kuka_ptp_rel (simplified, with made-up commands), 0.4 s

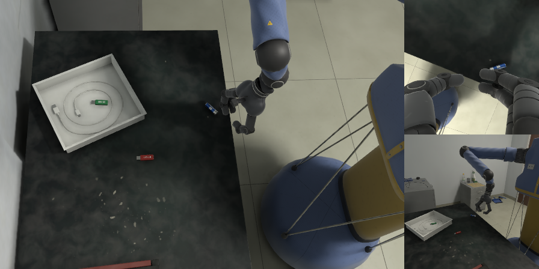R joints 96 41 -123 138 -64 -36 -110, 535 -188 766, 29 3 -96, 33 -94 7, 28, tips 0 -26 158, 15 24 160, -15 25 160. Torso joints 658. Camera 836 400 1960, -15 -40 -90, -99 10 12

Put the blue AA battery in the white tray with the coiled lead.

PTP_REL {A1 -0.12, A2 2.77, A3 0.33, A4 -0.54, A5 1.72, A6 0.62, A7 -6.51}
GRIP(50.0)
SET_thumb({thumb_x 0.0, thumb_y -11.9, thumb_z 3.0})
SET_index({index_x 0.0, index_y 13.9, index_z 7.1})
SET_middle({middle_x 0.0, middle_y 13.9, middle_z 6.1})
